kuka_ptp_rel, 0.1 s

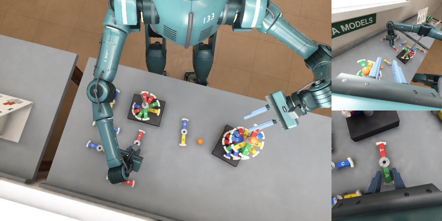R joints 74 19 -79 35 -87 104 -143, 538 -214 25, -44 16 -88, 34 94 0, 30. L joints 68 57 -33 106 -69 79 -21, 466 186 358, 29 -77 -57, -94 -35 0, 30. Torso joints 340. Base. Camera 584 -87 1110, -20 1 -98, 0 100 1

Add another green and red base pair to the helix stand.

R: PTP_REL {A1 -0.24, A2 0.18, A3 0.00, A4 0.45, A5 0.01, A6 -0.21, A7 0.22}
